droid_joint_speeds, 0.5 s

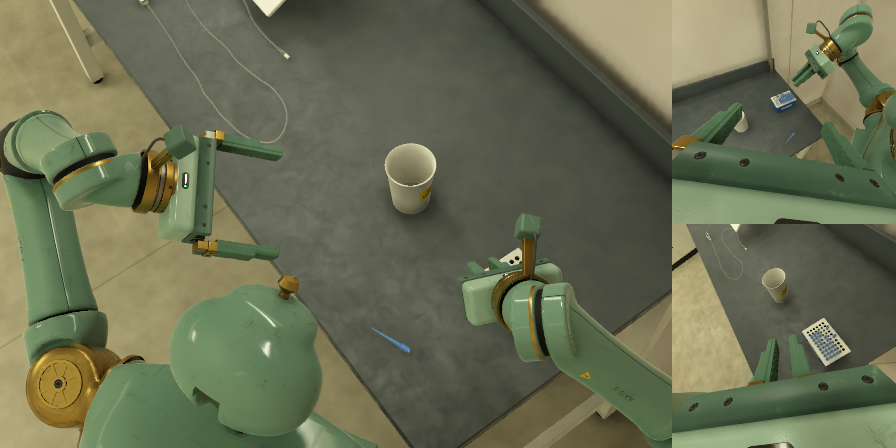R joints 99 57 -32 135 -120 115 4, 436 -183 243, 52 45 -73, 60 -80 -7, 16. L joints 124 38 -36 125 -105 101 -3, 357 58 389, 41 -76 -51, -91 -36 -19, 110. Torso joints 187. Camera -81 -293 1311, 42 25 -87, 39 -92 -8

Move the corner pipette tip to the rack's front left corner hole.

[0.02, 0.14, -0.45, -0.07, -0.27, 0.30, 0.03, 0.85, 0.00, 0.00, 0.00, 0.00, 0.00, 0.00, 0.00, 0.00, 0.000]
